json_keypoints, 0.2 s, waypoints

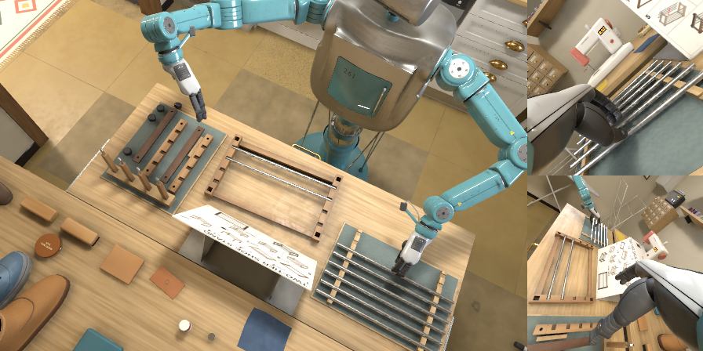R 571 -350 352, 0 0 -100, 42 91 0, 96, tips 15 -12 123, 21 106 124, 4 106 125. L 552 407 73, 28 3 -96, -95 -11 -28, 19, tips 15 -30 124, 21 -64 125, 4 -64 125. Base. Camera 1041 148 1271, -38 -20 -90, -55 83 5
{"right": {"points": [570.3, -350.5, 472.3, 546.4, -403.0, 352.2, 595.2, -297.8, 352.5], "thumb": [15.1, -12.0, 123.1], "index": [21.2, 105.6, 124.2], "middle": [4.1, 106.3, 125.3]}, "left": {"points": [518.8, 403.7, 188.4, 533.4, 405.1, 67.7, 570.8, 409.3, 78.6], "thumb": [14.8, -30.1, 123.9], "index": [21.0, -64.1, 125.3], "middle": [4.3, -64.4, 124.9]}, "base": [0.0, 0.0, 0.000]}

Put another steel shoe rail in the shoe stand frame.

{"right": {"points": [570.4, -350.6, 472.3, 546.5, -403.2, 352.2, 595.3, -297.9, 352.4], "thumb": [15.0, -12.0, 123.1]}, "left": {"points": [519.3, 414.7, 182.4, 533.8, 416.0, 61.7, 571.4, 420.0, 72.7], "thumb": [14.9, -29.5, 124.0], "index": [21.0, -63.3, 125.3], "middle": [4.4, -64.4, 124.8]}, "base": [-0.1, 0.0, 0.000]}
